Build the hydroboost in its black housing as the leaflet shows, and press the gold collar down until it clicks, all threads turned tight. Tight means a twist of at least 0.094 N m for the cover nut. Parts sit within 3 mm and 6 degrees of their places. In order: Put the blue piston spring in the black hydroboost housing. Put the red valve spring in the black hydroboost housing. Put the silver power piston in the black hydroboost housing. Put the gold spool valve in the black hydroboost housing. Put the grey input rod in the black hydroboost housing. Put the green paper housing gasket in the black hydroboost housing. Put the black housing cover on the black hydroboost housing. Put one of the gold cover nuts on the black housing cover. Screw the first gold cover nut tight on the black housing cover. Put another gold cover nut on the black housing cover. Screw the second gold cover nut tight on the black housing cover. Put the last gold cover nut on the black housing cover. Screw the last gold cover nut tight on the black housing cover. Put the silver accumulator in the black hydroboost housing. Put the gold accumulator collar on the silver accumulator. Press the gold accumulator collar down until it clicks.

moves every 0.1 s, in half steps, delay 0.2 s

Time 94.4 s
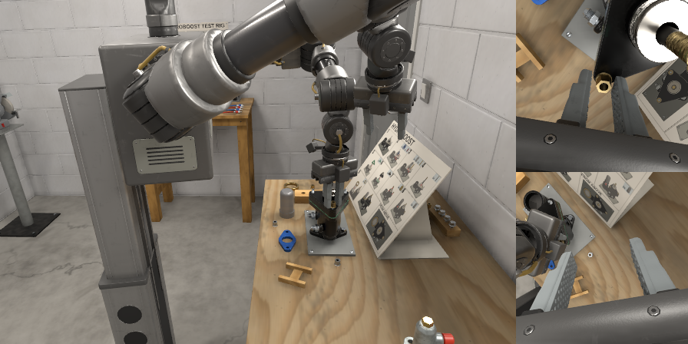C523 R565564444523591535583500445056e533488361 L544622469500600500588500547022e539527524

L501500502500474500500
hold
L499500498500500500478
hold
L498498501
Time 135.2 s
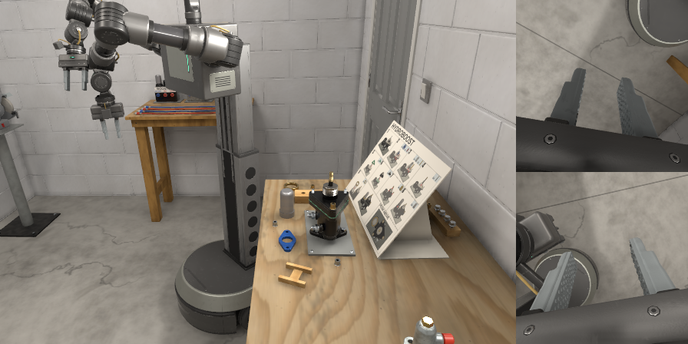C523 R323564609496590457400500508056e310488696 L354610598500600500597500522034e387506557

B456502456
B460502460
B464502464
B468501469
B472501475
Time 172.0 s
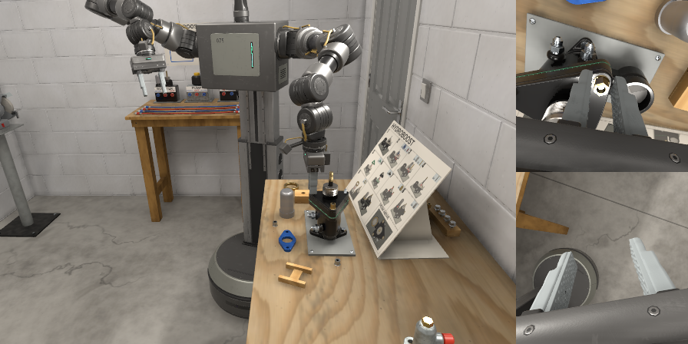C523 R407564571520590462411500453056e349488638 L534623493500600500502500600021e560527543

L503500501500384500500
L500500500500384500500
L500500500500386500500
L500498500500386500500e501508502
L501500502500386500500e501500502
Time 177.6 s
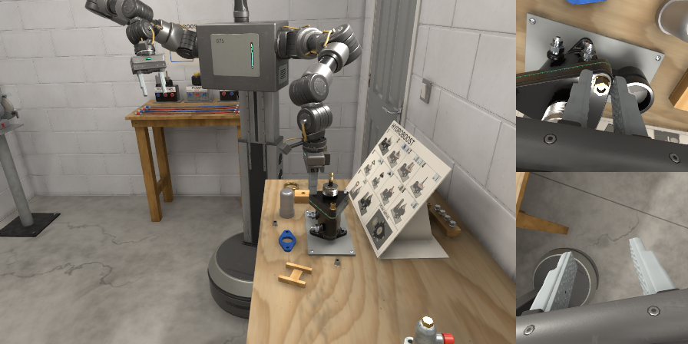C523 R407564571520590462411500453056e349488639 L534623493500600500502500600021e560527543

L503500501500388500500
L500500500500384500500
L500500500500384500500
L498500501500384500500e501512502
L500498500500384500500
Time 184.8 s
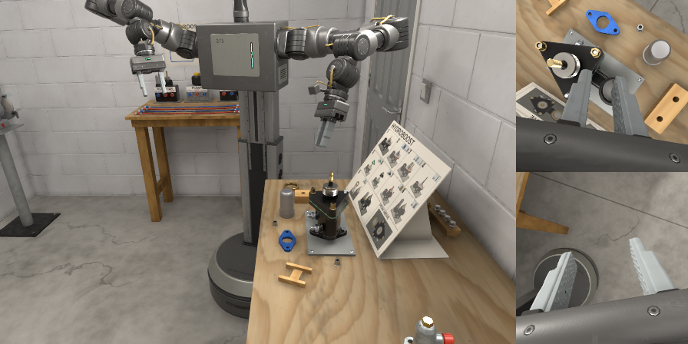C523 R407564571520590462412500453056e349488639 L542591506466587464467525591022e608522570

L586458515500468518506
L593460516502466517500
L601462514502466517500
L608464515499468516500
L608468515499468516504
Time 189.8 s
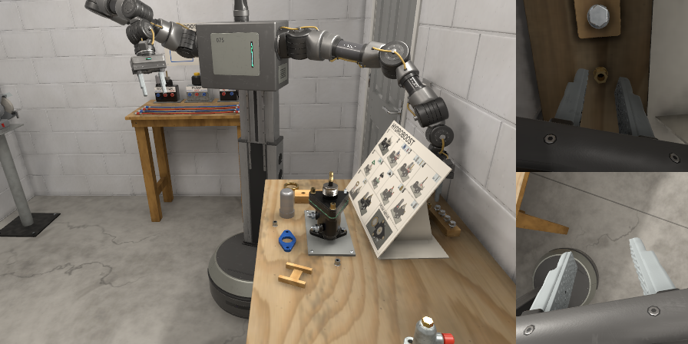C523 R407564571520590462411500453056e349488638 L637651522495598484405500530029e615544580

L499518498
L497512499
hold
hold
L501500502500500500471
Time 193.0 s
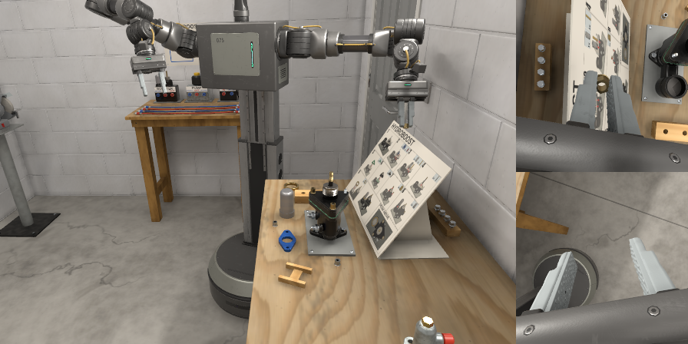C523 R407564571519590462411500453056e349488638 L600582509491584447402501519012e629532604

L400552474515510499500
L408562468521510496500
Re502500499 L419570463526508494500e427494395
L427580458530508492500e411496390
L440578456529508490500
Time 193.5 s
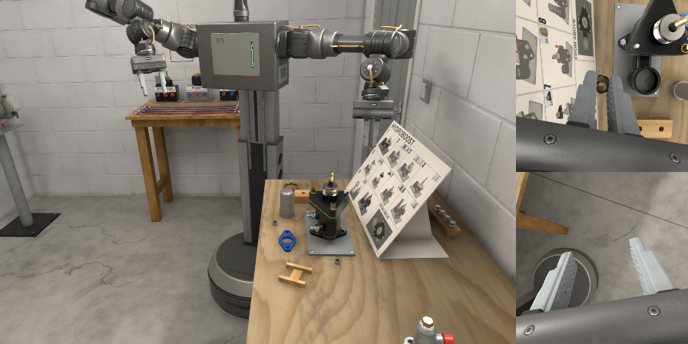C523 R407564571519590462411499453056e349488638 L574596503489592461404500527012e618531582

L453572465525508492500
L466556472520506495500
L481534485
L493518495
L501510502500500500500
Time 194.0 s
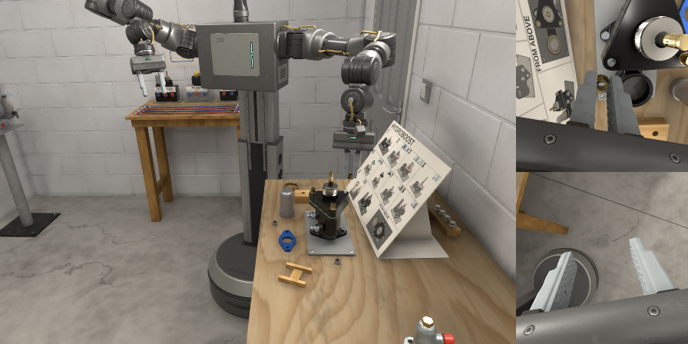C523 R407564570520590462411500453056e349488638 L560614493494598483406500533012e594532558

L501508502
L500506500
hold
hold
hold
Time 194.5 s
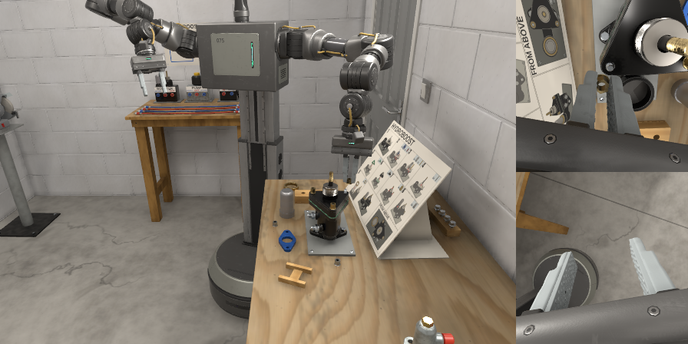C523 R407564571520590462412500453056e349488638 L560617493494598484406500533012e591534556

hold
hold
hold
L501498502
hold
hold
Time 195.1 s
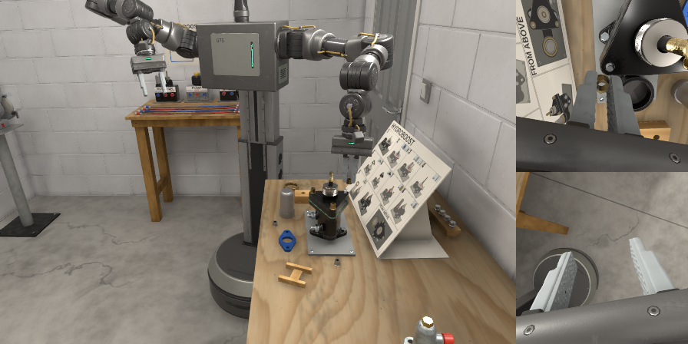C523 R407564571520590462411500453056e349488638 L560616493494598484406500533012e591534556

L500500500
hold
L494502496
L485506488
L481510485
L487510491499500498500
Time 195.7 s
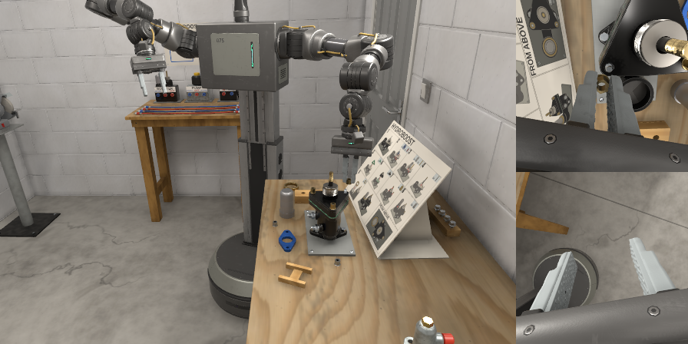C523 R407564571520590462411500453056e349488638 L559617493494598484406500533012e591534556

L496510497
L500510500
L500512500
L500514500
L500512500
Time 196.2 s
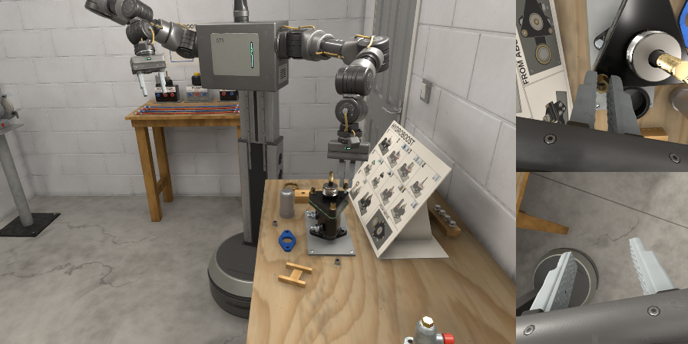C523 R407564571520590462412500453056e349488638 L557619491495598483406501533012e588535554

hold
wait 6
L499500498
hold
hold
L499502498500500500510
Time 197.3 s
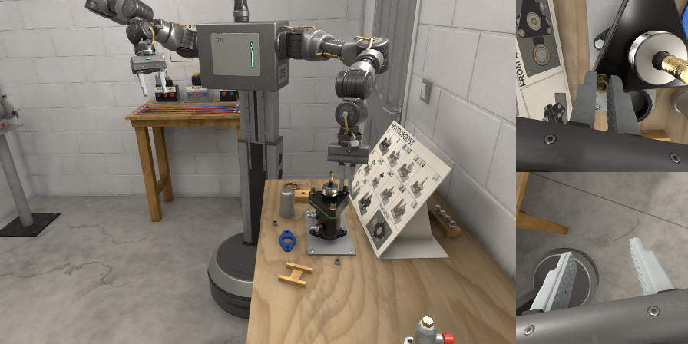C523 R407564571520590462412500453056e349488638 L557621491495598483406501533012e588536554

hold
hold
hold
L501500502506500499500
L502500504515500495500
L500500504521500492500
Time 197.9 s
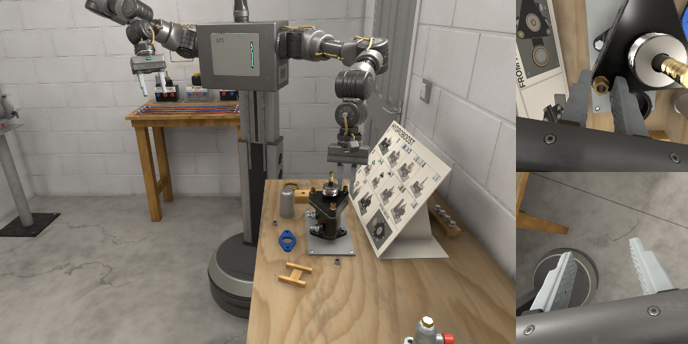C523 R407564571520590462411500453056e349488638 L557622490495599484406500533022e587537554

L497500504523500493500e428486464
L498500501518476496500e445480474
Re500502500 L500498500508434498500e469486487
L504498503502404499500
L501496502498394501500e503494501
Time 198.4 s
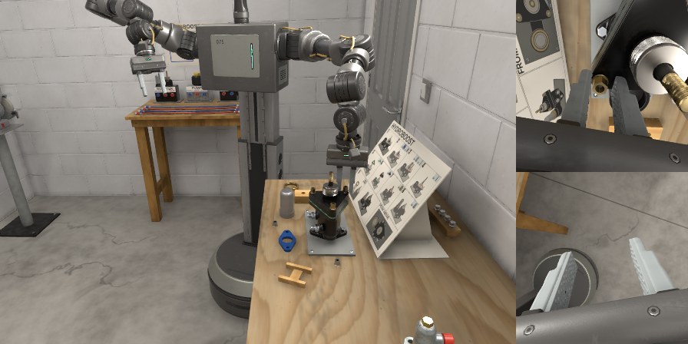C523 R406565571520591462411500453056e350488639 L557622491500600500402500522022e574534547

L502504504500394500500
L499498498500392500500e497496499
L497500499500390500500
L497500499499392498500e498500501
L501500502500392500500e500494500
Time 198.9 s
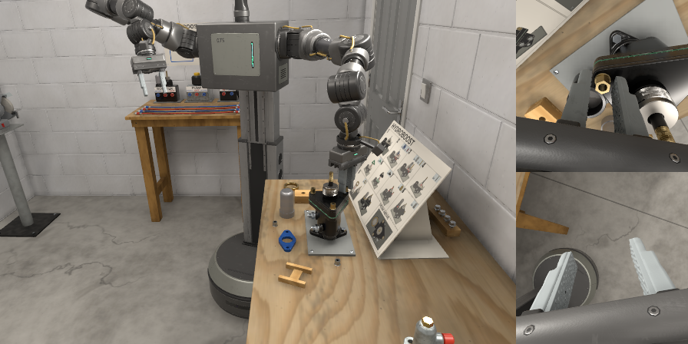C523 R407564571520590462412500453056e349488638 L557622491500600500427500432022e573534547

L501500502500394500500
L501500502500392500500e499502498
L500500500500392500500
L500498500500392500500e500494500
L500500500500390500500
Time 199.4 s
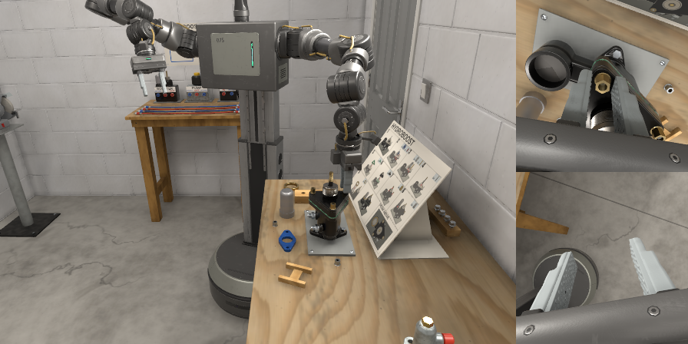C523 R407564571520590462412500453056e349488638 L557622491500600500515500401022e573534547

L500500500500392500500e497498499
L501500502500394500500e500496500
L501498502500416500500
L500500500500456500500
hold
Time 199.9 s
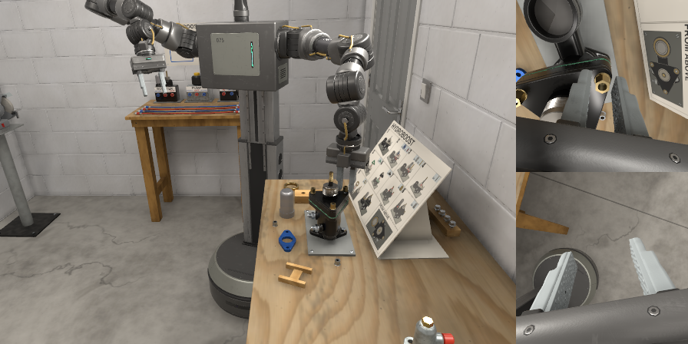C523 R407564571520590462412500453056e349488638 L557622491500600500590500457022e572533547

hold
L498498501500502500478
hold
hold
hold
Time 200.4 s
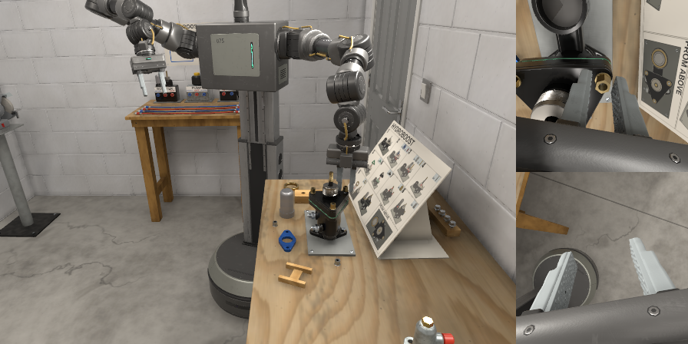C523 R407564571520590462411500453056e349488639 L557622491500600500594500467022e572534547

hold
hold
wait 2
L499500503500544500500
L498500501500588500500
L498500501500608500500e497480499
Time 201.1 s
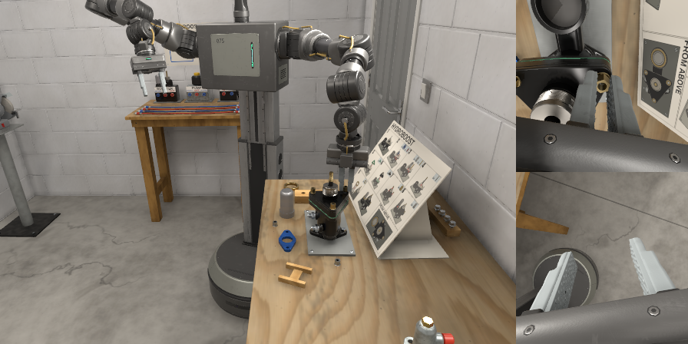C523 R407564571520590462412500453056e349488638 L557622491500600500593500464012e573534547

L498500501500612500500
L500500500500612500500
L500500500500610500500
L500502500500610500500
L500502500500612500500e500498500
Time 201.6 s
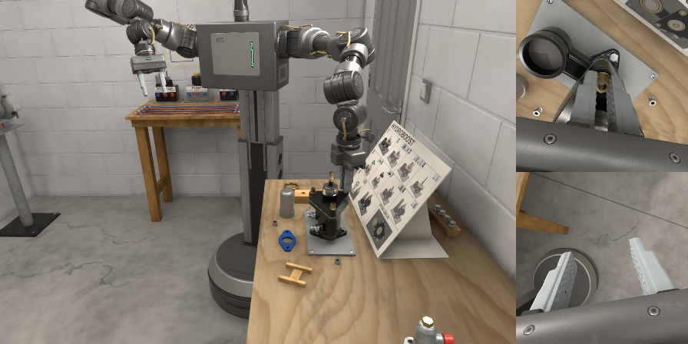C523 R407564571520590462412500453056e349488638 L557622491500600500522500403012e572530547

L500502500500612500500
L500502500500610500500e503504501
L500502500502608499500
L500502500502608499500e498504496
L500502500500610500500e503506501
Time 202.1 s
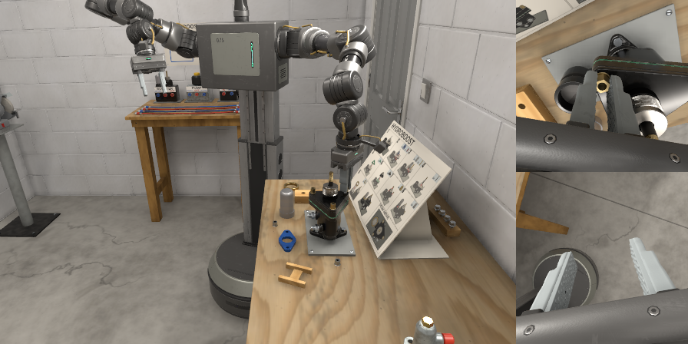C523 R407564571520590462411500453056e349488638 L557622491500600500430500429012e572528547

L499502498500610500500
L499502498500610500500e499500498
L499502498500610500500e498506501
L499502498500610500500
L499502498500610500500e498502501
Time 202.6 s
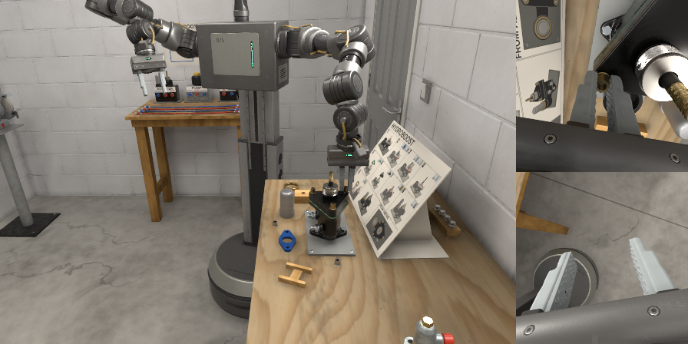C523 R407564571520590462411500453056e349488638 L557622491500600500402500520012e572528546

L497502499500610500500
L497502499500610500500e498502501
L497502499500612500500e503508501
L497502499500604500500
L498502501500566500500
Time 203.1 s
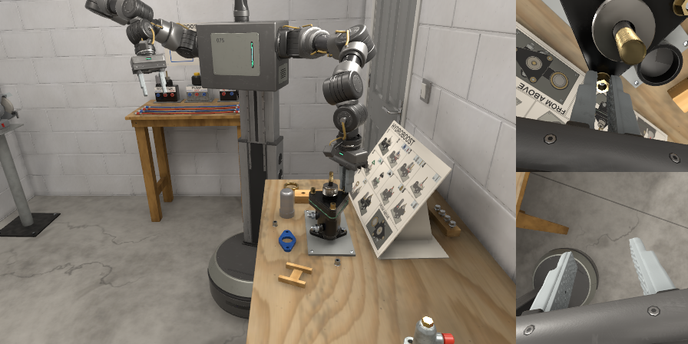C523 R407564571520590462412500453056e349488638 L558622491500600500464500593012e572528547

L498502501500526500500
hold
hold
L498502501500498500510
L498502501500498500509
hold
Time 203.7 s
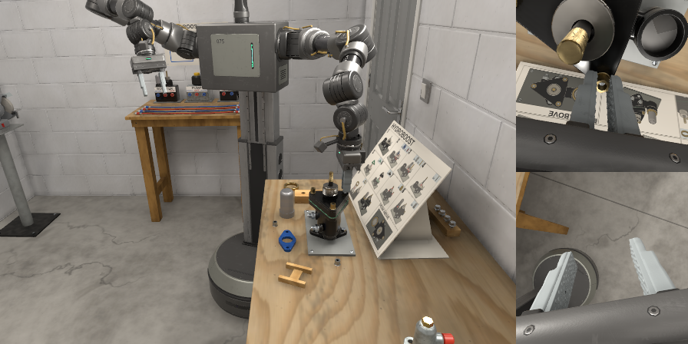C523 R407564571520590462411500453056e349488639 L558622491500600499503501600012e572528547

hold
L500500500500492500500
L500500500500452500500
L500500500500410500500
L500500500500388500500
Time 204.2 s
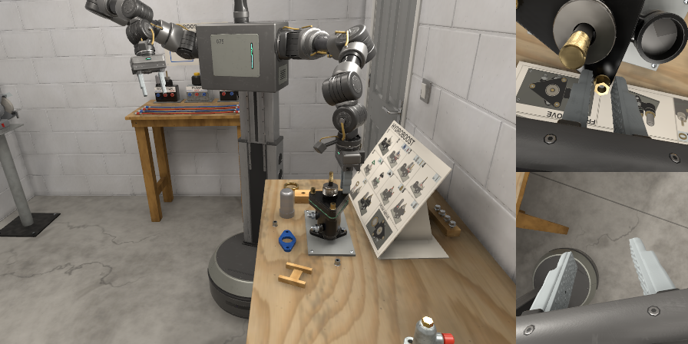C523 R407564571520590462411500453056e349488639 L557622491500600500497500600021e572528547

L500500500500384500500
L500500500500386500500
L500500500500386500500
L500500500500384500500e500508500
L501500502500386500500
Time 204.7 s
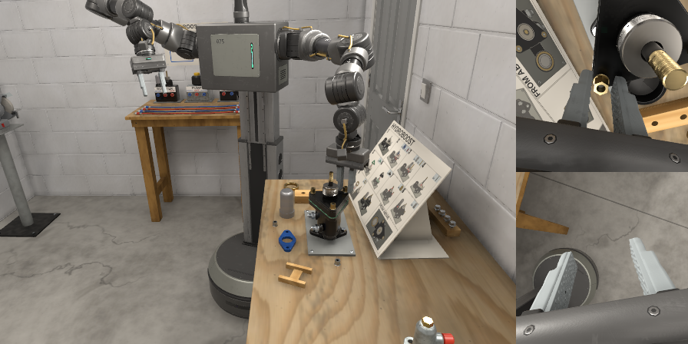C523 R407564571520590462411500453056e349488639 L557622491500600500414500552021e572533547

L500498500497384499500e505498502
L500498500499384498500e498494501
Re499498498 L498500501500384500500
L499500503500384500500
L500498500498384501500e504498500
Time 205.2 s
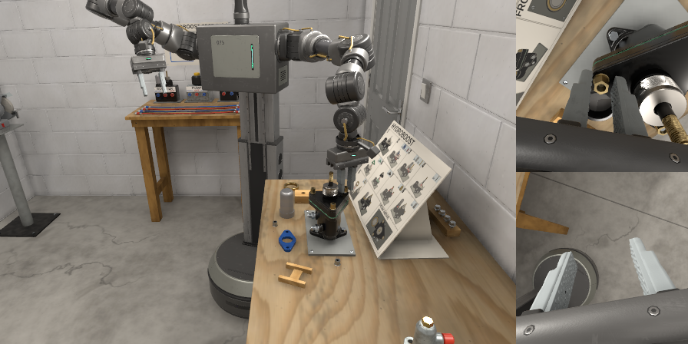C523 R407564571520590462412500453056e350489639 L557623491501600500412500452021e573534547

L501504502500384500500
L499498498500384500500e495498498
L500500500500384500500
L500498500500386500500e500496500
L501500502500386500500
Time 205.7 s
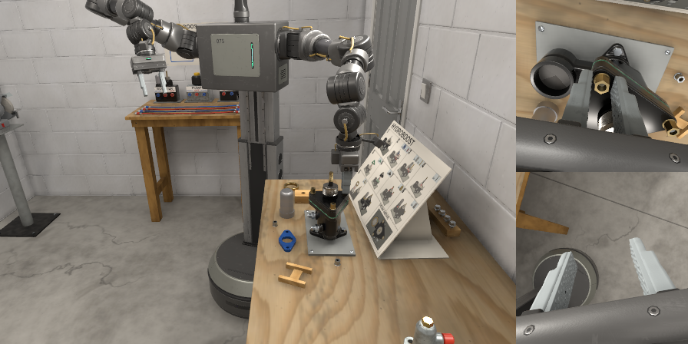C523 R407564571520590462412500453056e349488639 L557622491500600500498500400021e573534547

L501500502500384500500e500498500
L501500502500392500500
L500500500500432500500e497496499
L500502500500474500500
hold
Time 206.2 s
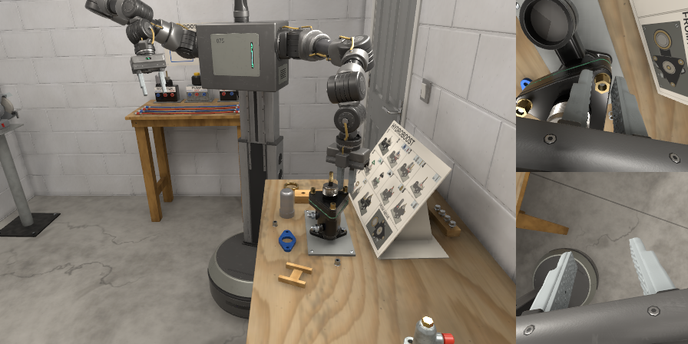C523 R407564571520590462411500453056e349488639 L557622491500600500583500444021e573534547

L498498501500500500479
hold
hold
hold
L498500501500508500500
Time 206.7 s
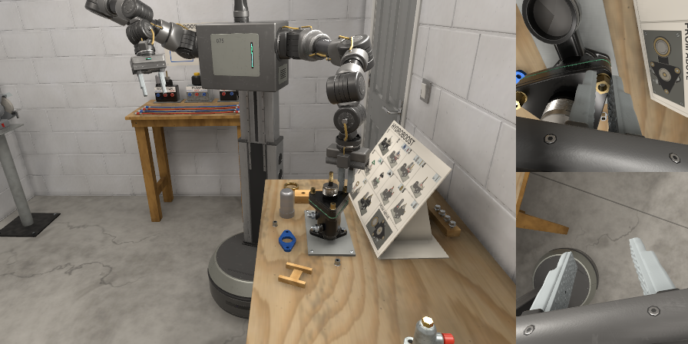C523 R407564571520590462412500453056e349488639 L557622491500600500585500448012e572534547

L498500501500546500500
L498500501500590500500
L498500501500610500500
L500500500500614500500
L500500500500616500500
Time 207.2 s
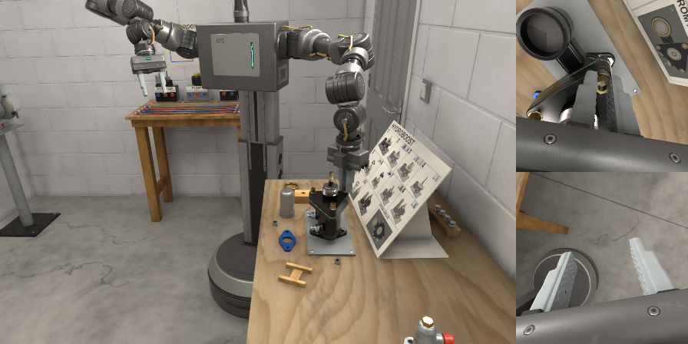C523 R407564571520590462412500453056e349488639 L557622491500600500556500417012e572533547

L500500500500618500500
L500500500500616500500
L500500500500614500500e498492501
L500500500502614499500e496500497
L500500500502614499500
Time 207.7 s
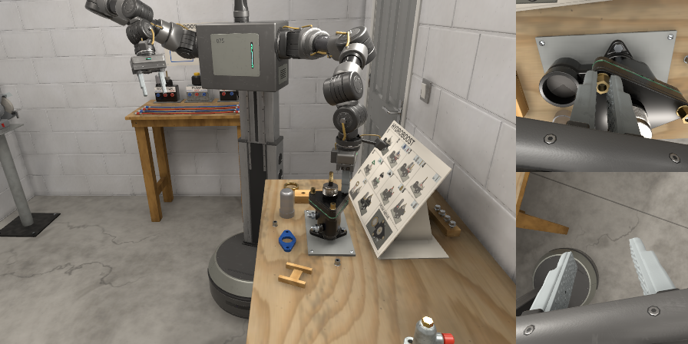C523 R407564571520590462412500453056e349488639 L557622491500600500456500410012e572529547

L500500500500616500500e503502501
L500500500500616500500e501504502
L500500500500616500500e499504498
Re499500498 L500500500500616500500
L499500498500616500500e500502500
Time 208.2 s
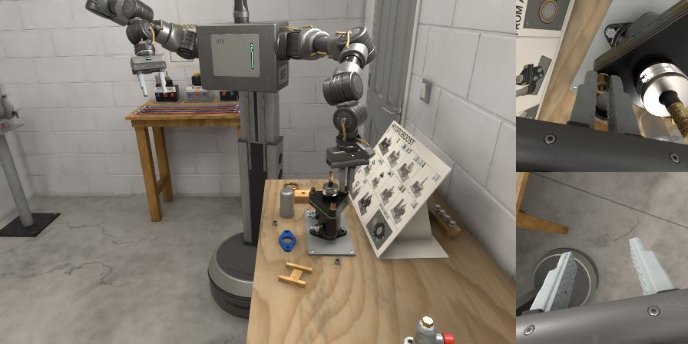C523 R407564571520590462411500453056e349488639 L557622491500600500400500492012e572529547

L497500499500614500500e498504501
L497500499502614499500
L498500501502616499500e496498497
L498500501500616500500e501506502
L498500501500606500500
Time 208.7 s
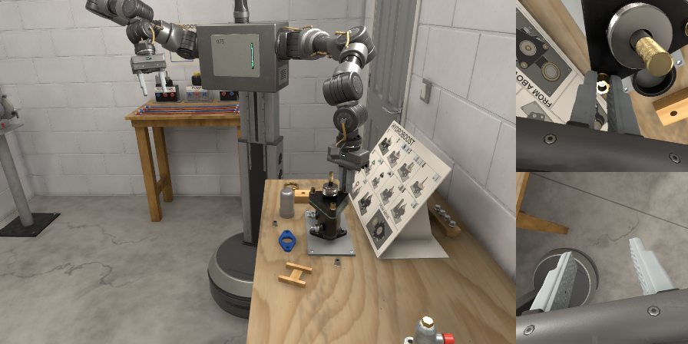C523 R407564571519590462411500453056e349488639 L557622491500600500444500583012e572529547

L498500501500568500500
L498500501500528500500
hold
hold
L498500501500500500510
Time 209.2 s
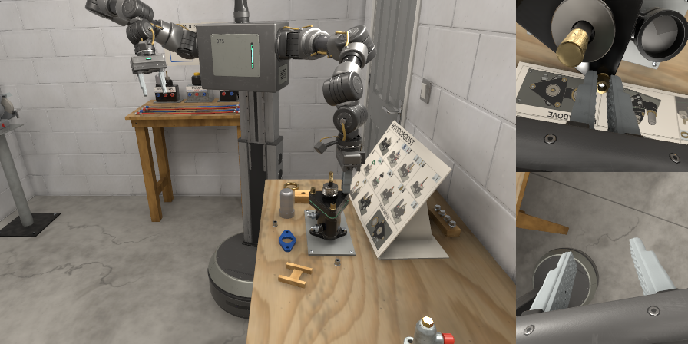C523 R407564571520590462411500453056e349488639 L558622491500600500503500600012e572528547

L498500501500500500509
hold
L500500500
L500500500500490500500
L500500500500452500500
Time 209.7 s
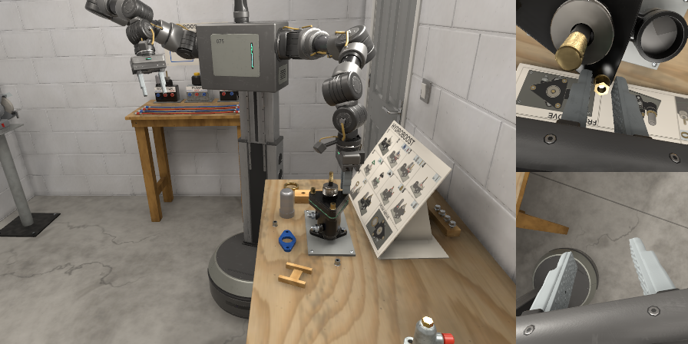C523 R407564571520590462411500453056e349488639 L557622491500600500503500600022e572528547

L502500499500410500500
L501500502500390500500
L501500502500386500500
L500500500500386500500
L500500500500384500500
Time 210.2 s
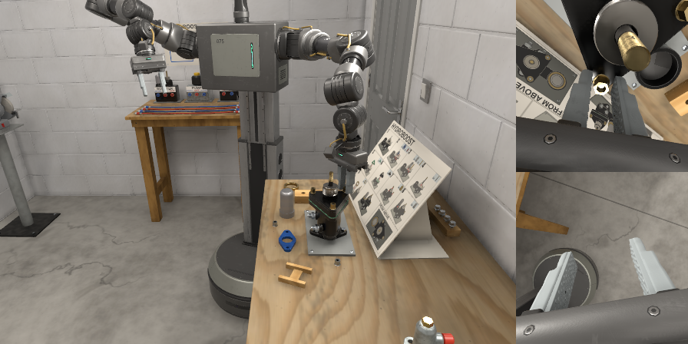C523 R407564571520590462411500453056e349488639 L557623491500600500443500582021e572531547

L500500500499384498500e500508500
L500500500499386498500e500498500
Re500498500 L497498499498386501500
L498498501498384501500e504502500
L501498502500384500500e499496498
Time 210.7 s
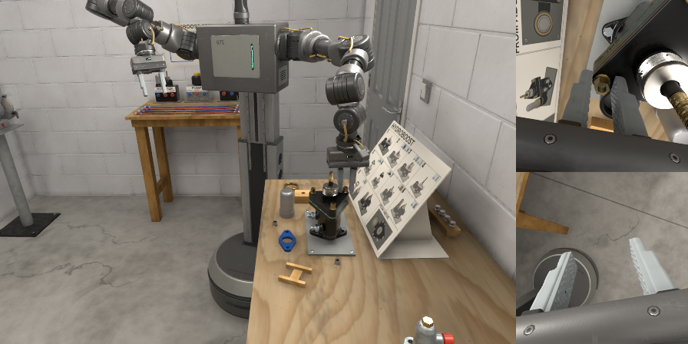C523 R407564571520590462412500453056e349489639 L557623491500600500400500492021e573534547

L501502502500384500500
L499498498500386500500e497500499
L500500500500384500500
L498498501500384500500e499500498
L501500502500384500500e499496498
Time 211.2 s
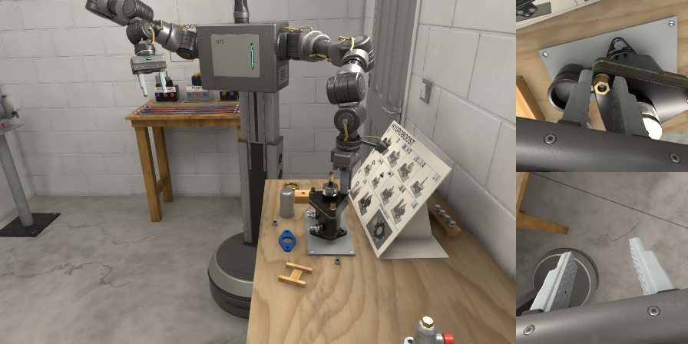C523 R407564571520590462412500453056e349489639 L557623491500600500457500410021e573534547

L500500500500386500500
L500500500500384500500e498500501
L500500500500386500500e500494500
L500500500499394498500
L498500501500430500500
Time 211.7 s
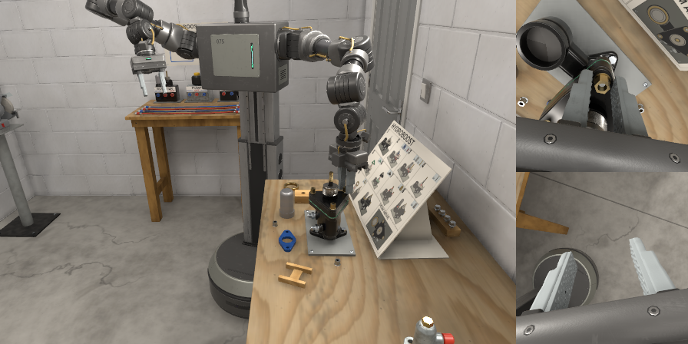C523 R407564571520590462412500453056e349488639 L557623491500600500557500418021e573535547

L501500502
L501498502500496500500
L501500502500500500479
L500500500
hold
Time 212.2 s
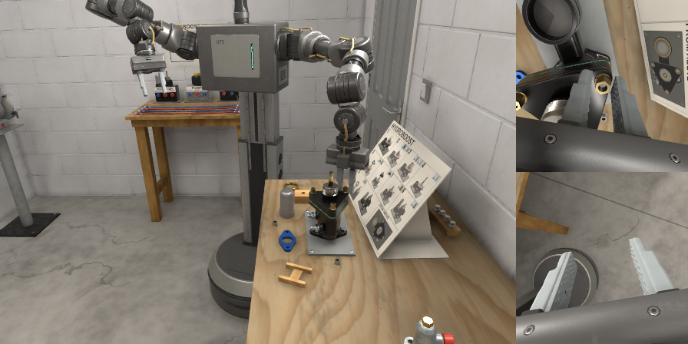C523 R407564571520590462411500453056e349489639 L557623491500600500585500448021e573535547

hold
L498500501500508500500e498492501
L498500501500548500500e499488498
L498500501500590500500
L498500501500610500500
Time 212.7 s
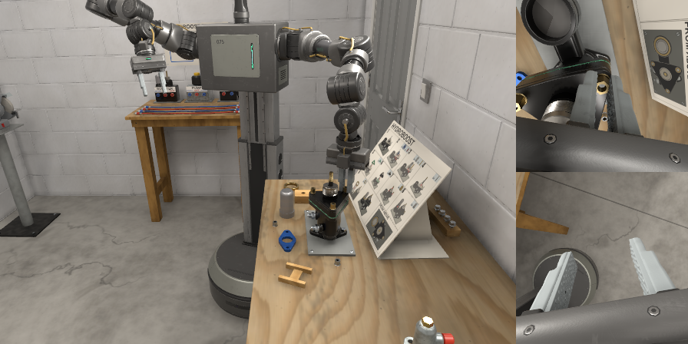C523 R407564571520590462411500453056e349488639 L557623491500600500582500443012e573535547

L498500501500616500500
L498500501500614500500e496474497
L498500501500614500500
L498500501500614500500e500492500
L498500501500616500500e501504502
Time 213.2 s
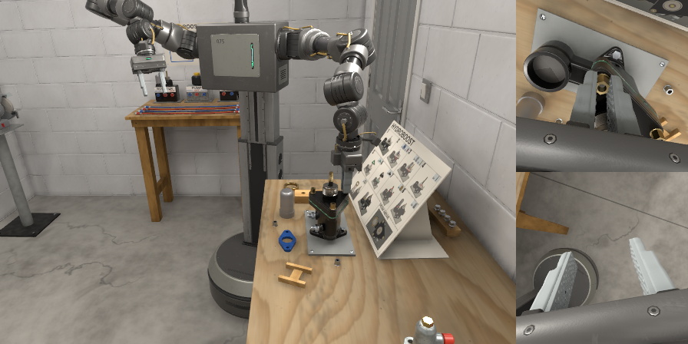C523 R407564571520590462411500453056e349488639 L557623491500600500497500400012e572530547

L498500501500616500500e501506502
L498500501500614500500
L498500501500614500500e498502501
L498500501502616499500e501508497
L498500501502616499500
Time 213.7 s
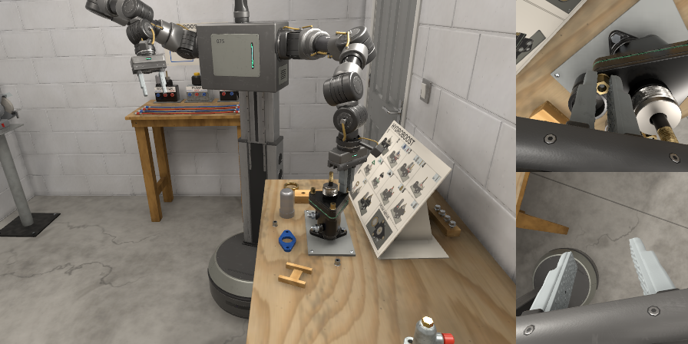C523 R407564571520590462412500453056e349488639 L557623491500600500412500453012e572529547

L498500501500616500500e498498501
L498500501500614500500e498498501
L498500501500614500500e503504501
L498500501500616500500
L498500501502616499500e496500497
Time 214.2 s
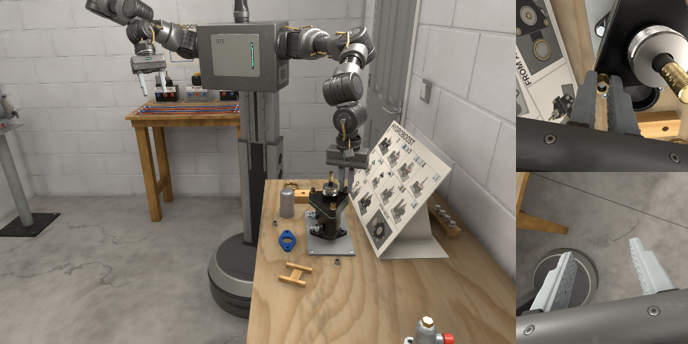C523 R407564571520590462411500453056e349488639 L557623491500600500415500552012e572529547

L498500501502614499500e499506498
L498500501502608499500
L498500501500568500500
L498500501500526500500
hold
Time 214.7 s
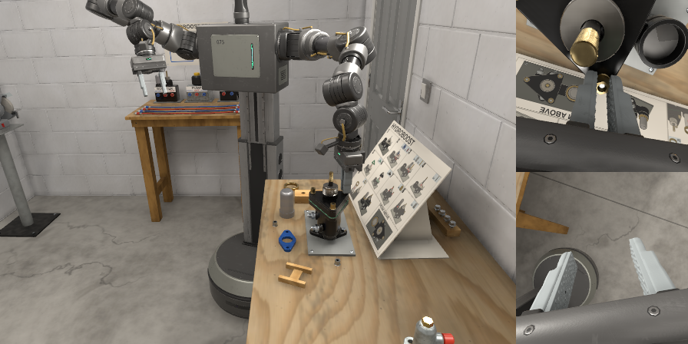C523 R407564571520590462412500453056e349489639 L557623491500600500497500600012e572529547

hold
L498500501500498500510
L498500501500498500509
hold
L500500500
L502500499500492500500
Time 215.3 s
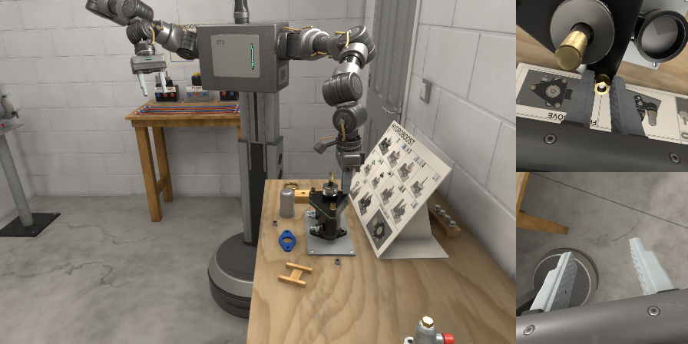C523 R407564571520590462411500453056e349489639 L557623491500600500503500600022e572529547

L502500499500454500500
L501500502500410500500
L501500502500388500500
L500498500500386500500
L500500500500384500500
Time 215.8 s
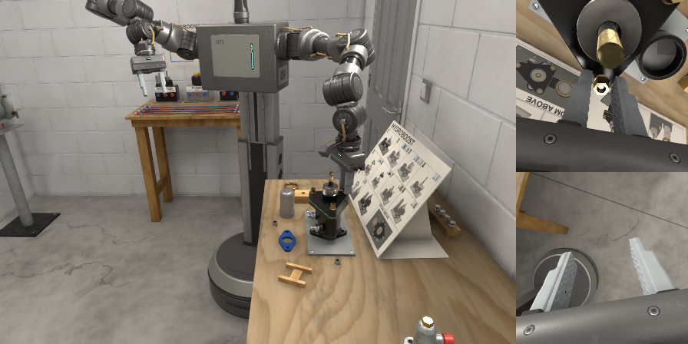C523 R407564571520590462411500453056e349489639 L557623491500600500461500592021e572530547

L500500500498384501500
L500500500498386501500e505508502
L500500500500384500500e497502499
L497500499500384500500e495494498
L498500501500386500500
